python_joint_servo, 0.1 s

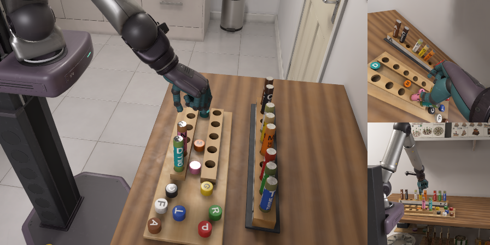R joints 41 26 23 116 35 7 -57, 518 -117 177, 0 0 -100, 100 2 0, 29, tips 15 16 124, 15 77 125, 6 43 74, -10 41 66, -21 39 60. Torso joints 775. Base. Camera 613 -753 685, -14 74 -65, 98 18 -1
arm.servo_j([0.713, 0.446, 0.403, 2.019, 0.603, 0.129, -0.992])
arm.gripper.move(0.029)
arm.move_thumb(0.015, 0.016, 0.124)
arm.move_index(0.015, 0.077, 0.125)
arm.move_middle(0.006, 0.043, 0.074)
arm.move_ring(-0.010, 0.041, 0.066)
arm.move_little(-0.021, 0.039, 0.060)
torso.move(0.775)
base.move(0.000, 0.000, 0.000)

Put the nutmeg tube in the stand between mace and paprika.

arm.servo_j([0.910, 0.478, 0.531, 2.054, 0.605, 0.112, -1.097])
arm.move_index(0.015, 0.076, 0.125)
